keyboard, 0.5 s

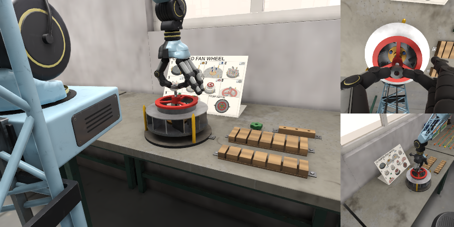R 7 209 843, 0 100 1, 88 0 -48, 26, tips 0 -27 157, 30 95 176, 0 22 160, -30 108 170. Base. Camera 400, -2 35 94, 100 6 0

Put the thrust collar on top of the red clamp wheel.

> d3 f12 q1 x15
